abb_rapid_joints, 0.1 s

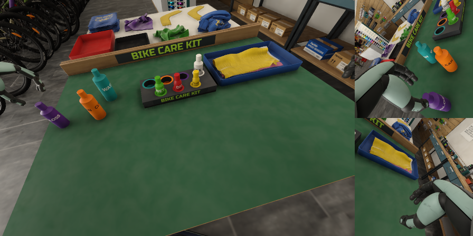R joints 134 92 -88 119 -124 92 -142, 556 -255 162, 0 0 -100, 99 -12 0, 36, tips 13 15 105, 18 64 106, 3 64 105. L joints 95 135 -71 113 136 -63 10, 450 485 138, 1 0 -100, -99 15 -1, 42, tips 13 -12 104, 18 -66 105, 3 -67 105. Torso joints 80. Base. Camera 272 22 356, 58 20 -79, 21 -97 -8
T_ROB_R: MoveAbsJ [133.9,91.5,-88.5,119.3,-123.6,92.5,-142.2], vmax, fine, tool0;
T_ROB_R: g_MoveTo 36.4;
T_ROB_R: Set_thumb [12.5,14.9,104.7];
T_ROB_R: Set_index [17.6,63.8,105.6];
T_ROB_R: Set_middle [3.3,64.0,105.1];
T_ROB_L: MoveAbsJ [94.9,135.2,-70.5,112.8,136.2,-63.3,10.2], vmax, fine, tool0;
T_ROB_L: g_MoveTo 41.9;
T_ROB_L: Set_thumb [12.6,-11.9,104.4];
T_ROB_L: Set_index [18.1,-66.1,105.2];
T_ROB_L: Set_middle [3.4,-66.8,105.4];
Set_torso [79.7];
Set_base [0.0,0.0,0.0];

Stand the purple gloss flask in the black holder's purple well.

T_ROB_R: g_MoveTo 36.7;
T_ROB_R: Set_thumb [12.6,14.6,104.7];
T_ROB_R: Set_index [17.6,63.2,105.5];
T_ROB_R: Set_middle [3.3,63.1,105.0];
T_ROB_L: MoveAbsJ [95.0,136.1,-72.2,112.9,136.1,-62.2,8.4], vmax, fine, tool0;
T_ROB_L: Set_thumb [12.8,-12.5,104.4];
T_ROB_L: Set_index [18.1,-66.2,105.2];
T_ROB_L: Set_middle [3.4,-66.3,104.7];
